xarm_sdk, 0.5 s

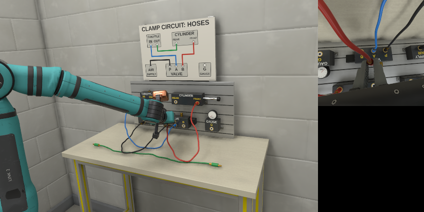R 728 -54 117, 77 37 -51, -49 86 -12, 13. Camera -77 -859 500, 66 71 -25, 72 -69 -7
arm.set_servo_cartesian([727.8, -53.9, 117.4, -167.1, 58.3, -139.3])
arm.set_gripper_position(97)

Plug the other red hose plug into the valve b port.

arm.set_servo_cartesian([806.0, -52.0, 63.1, -179.7, 57.3, -161.7])
arm.set_gripper_position(3)
